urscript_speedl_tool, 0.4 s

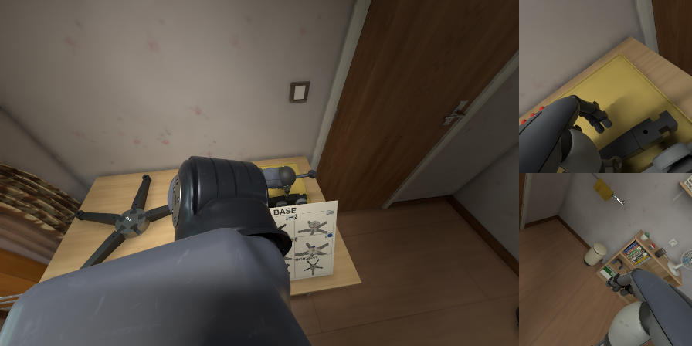R 490 237 -245, 0 100 0, 95 0 32, 96, tips 15 -12 123, 21 106 124, 4 106 125, -13 107 122, -28 104 102. L 114 697 516, 12 99 -9, 9 -10 -99, 42, tips 15 -18 124, 23 -75 125, 6 -75 125, -10 -40 66, -21 -39 60. Base. Head 72 48. Camera 786, 0 74 67, 100 0 0

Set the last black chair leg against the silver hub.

speedl(in_tool([0.000, 0.000, 0.000, 0.00, 0.00, 0.00]), a=5) # right
rq_move(0) # right
set_thumb([0.000, 0.000, 0.000]) # right
set_index([0.000, 0.000, 0.000]) # right
set_middle([0.000, 0.000, 0.000]) # right
set_ring([0.000, 0.000, 0.000]) # right
set_little([0.000, 0.000, 0.000]) # right
speedl(in_tool([-0.006, -0.013, 0.088, 0.00, 0.00, 0.00]), a=5) # left
rq_move(143) # left
set_thumb([0.000, 0.000, 0.000]) # left
set_index([0.000, 0.000, 0.000]) # left
set_middle([0.000, 0.000, 0.000]) # left
set_ring([0.000, 0.000, 0.000]) # left
set_little([0.000, 0.000, 0.000]) # left
set_base([0.000, 0.000, 0.000])
set_head([0.00, 0.00])
